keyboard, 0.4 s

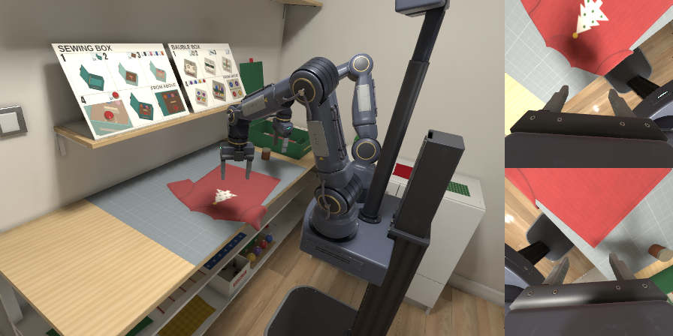R 170 491 1229, 1 100 -1, -38 1 92, 77. L -15 490 909, 0 100 0, 98 0 21, 77. Base. Camera 684, 4 45 89, 100 -9 0

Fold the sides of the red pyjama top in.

R> a12 f45 w14 q13 x8 L> a5 f46 w6 e12 x8
